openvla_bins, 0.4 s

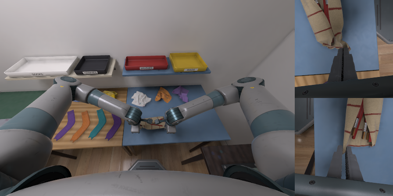R 138 213 720, 0 48 88, 0 -88 48, 9. L -68 212 720, 0 48 88, 0 88 -48, 1. Base. Head 0 52. Camera 806, 0 -62 -79

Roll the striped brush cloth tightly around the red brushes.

127 153 128 138 128 129 15 128 153 128 138 128 128 0 128 128 128 128 128
